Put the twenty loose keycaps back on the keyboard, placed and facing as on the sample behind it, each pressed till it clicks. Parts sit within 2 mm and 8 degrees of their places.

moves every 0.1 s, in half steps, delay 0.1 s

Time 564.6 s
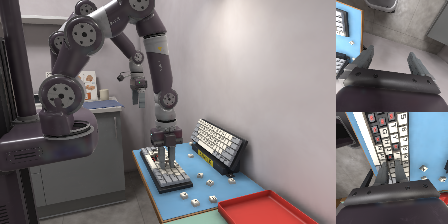C513 R498585409500600500595500530022e479461404 L462552506499600500457500590094e416448486

R498490499500500500486
R498490499
R497496501
R497508501
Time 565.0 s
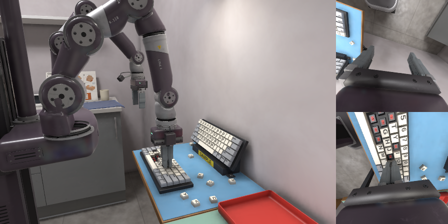C513 R498584409500600500595500530006e478460404 L462552506499600500457500590094e416448486

R498516499
R498520499
R498520499
R498520499
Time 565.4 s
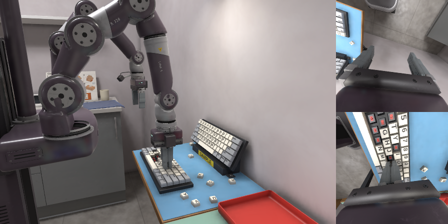C513 R498586410500600500595500530005e479461404 L462552506499600500457500590094e416448486

hold
hold
hold
R498500499
R500482496500498500500
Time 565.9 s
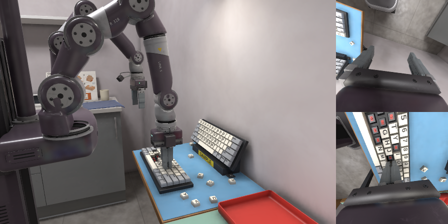C513 R498586410500600500595500530005e479461404 L462552506499600500457500590094e416448486

R506470481500496500500
R511468461500494500518
R525480430500490500500
R538496403500484500500
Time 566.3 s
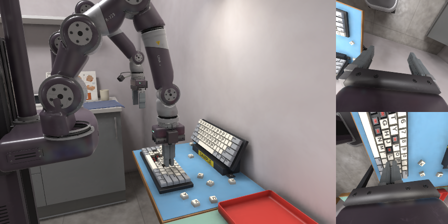C513 R500581404500600500594500533020e476458400 L462552506499600500457500590094e416448486

R545522391500482500500
R540542398498484499500
R527538427498488499500
R514522458
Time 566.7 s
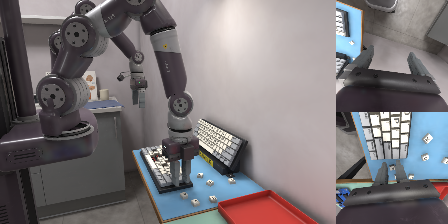C513 R509586382499600501590500544024e483462386 L463552506499600500457500590094e416448486

R505508483
hold
R498498499
hold
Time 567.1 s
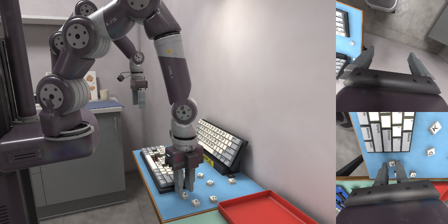C513 R510588379500600500589500546024e485465382 L462552506499600500457500590094e416448486

R498500499
R498508499
R498514499
R500514500
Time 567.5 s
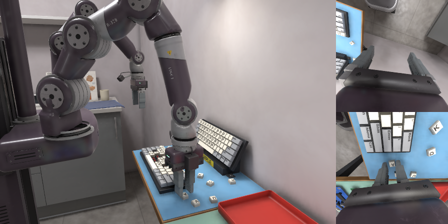C513 R510589379500600500589500546024e486466382 L462552506499600500457500590094e416448486

R500512500
R497508501
R497502501500500500490
hold
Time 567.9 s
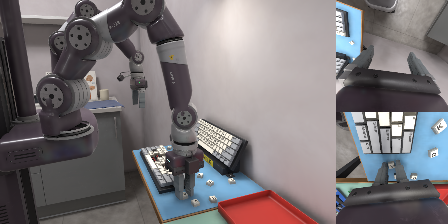C513 R510592379500600500589500545024e488468382 L463552506499600500457500590094e416448486

R498498499
hold
R498496499500500500496
R497484501
R496470505501498498500
R490462520500488500500
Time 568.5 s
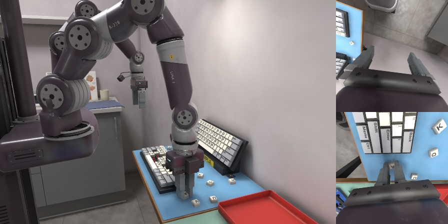C513 R510591379500600500589500545017e487467382 L463552506499600500457500590094e416448486

R482456540500474500500
R470460576500454500500
R458466606500436500500
R451480623500426500500
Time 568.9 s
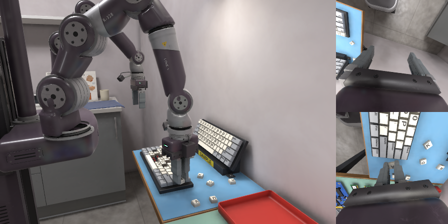C513 R507582387500600500579500561017e480460389 L463552506499600500457499590094e416448486

R451492625502424501500
R451498623503424503500
R451500623503426503500
R451500625504424501500
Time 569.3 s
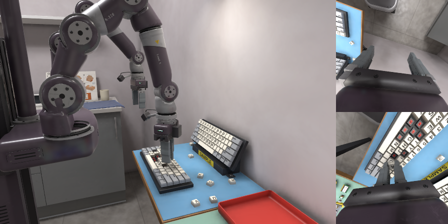C513 R497580417500600499529501596017e472457410 L463552506499600500457500590094e416448486

R452500621504426501500
R460502602502438501500
R468508580502452501500
R479512552502468501500
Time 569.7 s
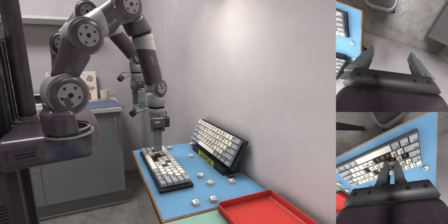C513 R489580438501600499485501599017e467459421 L462552506499600500457500590094e416448485

R489516528502482501500
R496516511
R499514502502498501500
R498512499
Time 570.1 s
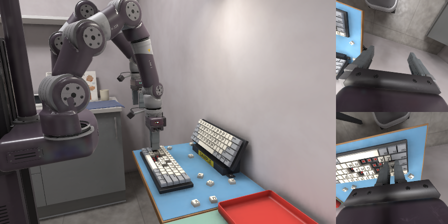C513 R487583446500600500470500595017e466462427 L462552506499600500457500590094e416448486

R498508499
hold
hold
hold
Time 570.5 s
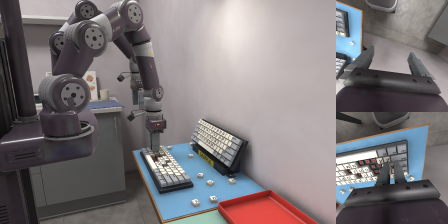C513 R487585446500600500470500595017e467463427 L462552506499600500457500590094e416448486

R499498497500500500510
R499498497500500500505
hold
hold
hold
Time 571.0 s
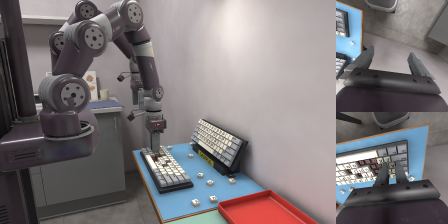C513 R487585446500600500470500595022e467463427 L462552506499600500457500590094e416448486

hold
R498494499
R498490499500500500486
hold
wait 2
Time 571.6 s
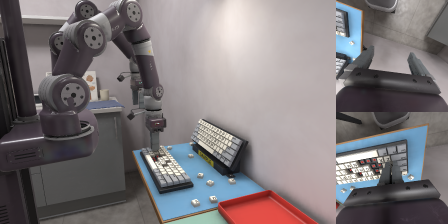C513 R487584446500600500470500595006e467462427 L462552506499600500457500590094e416448486

hold
R498506499
R499516497
R501520498
R501520498
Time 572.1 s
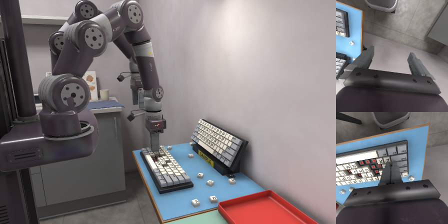C513 R486586446500600500470500595006e467463428 L462552506499600500457500590094e416448486

R501520498
hold
hold
hold
R501502498
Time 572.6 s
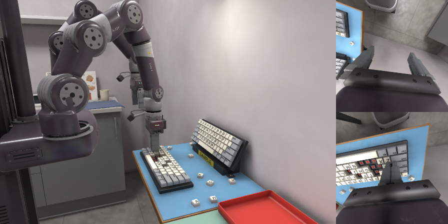C513 R486586446500600500470500595006e468464428 L462552506499600500457500590094e416448486

R502482501500502500500
R509464510500512500500
R515456523500528500518
R531474547500552500500
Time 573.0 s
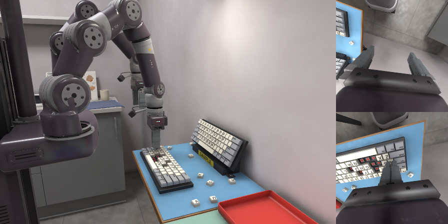C513 R488581448500600500476500597006e466461426 L463552506499600500457500590094e416448486

R545498565500570500500
R552524574500576500500
R547542570501574498500
R532542549501554498500
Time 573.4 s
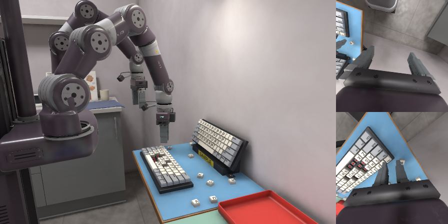C513 R498582461499600500525501597024e469466431 L463552506499600500457500590094e416448486

R518528526501530498500
R507512509
R502504501503502499500
hold
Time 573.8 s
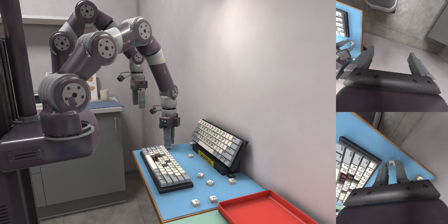C513 R502588466500600499544501590024e473474437 L462552506499600500457500590094e415448485

hold
R498506499
R499516497500502500500
R499518497
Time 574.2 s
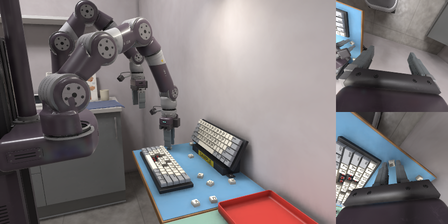C513 R501589466500600500544500590024e473474437 L462552506499600500457500590094e416448486

R499512497
R498506499
R498504499501500498490
hold
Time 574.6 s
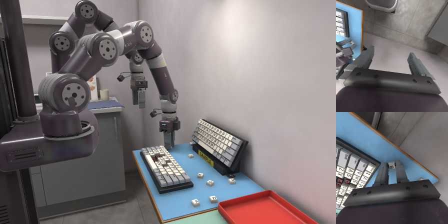C513 R502592466500600500545500590024e474476438 L462552506499600500457500590094e416448486

hold
hold
R499496497500500500496
R499484497
R499470497500496500500
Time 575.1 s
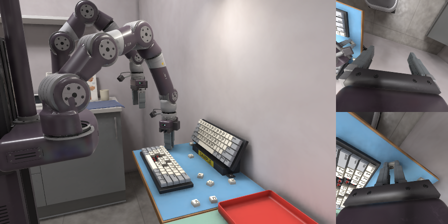C513 R501591466500600500545500589017e474476438 L462552506499600500457500590094e416448486

R496460490500484500500
R492458477500464500500
R487460456500436500500
R483466440499412502500
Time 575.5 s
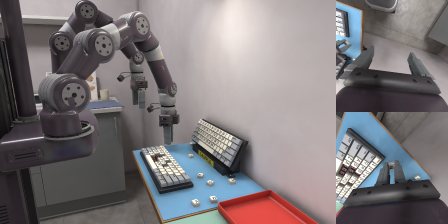C513 R501583463501600501527499596017e471470434 L462552506499600500457500590094e416448486

R481480434497400501500
R481492434498396499500
R480498432498394499500
R480500432497396501500
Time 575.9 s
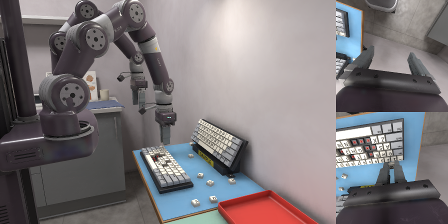C513 R497580450501600501455500589017e469463426 L462552506499600500457500590094e416448486

R480500432497396501500
R479500434500396500500
R479500434500396500500e505484472 Le500502500
R481500434498398499500
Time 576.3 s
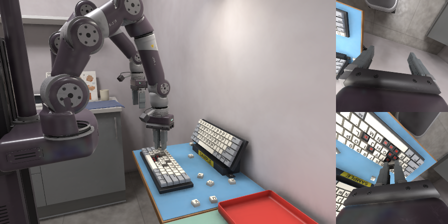C513 R492580436500600501406500533017e468459419 L462552506499600500457500590094e416448486

R483502444498414499500
R486508458498434499500
R491512473498456499500
R495514485500476500500
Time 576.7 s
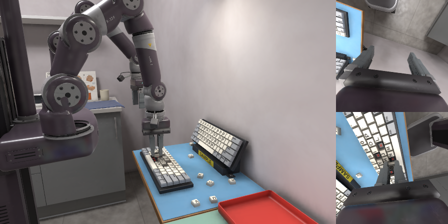C513 R489581425500600500403500476017e469457414 L462552506499600500457500590094e416448486

R496514494
R499514497500498500500
R498510499
R498506499
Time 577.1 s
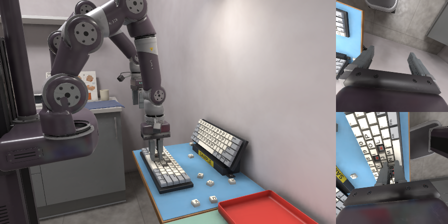C513 R489585424500600500405500470017e472459414 L463552506499600500457500590094e416448486

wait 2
R498500499
hold
R498498499500500500510
R498498499500500500505
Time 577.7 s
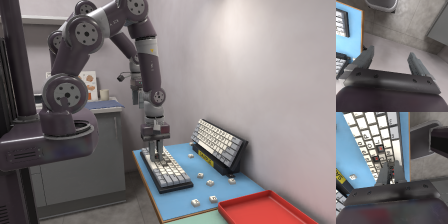C513 R489586424500600500405500470017e472460415 L462552506499600500457500590094e416448485

hold
hold
hold
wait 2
R500494500
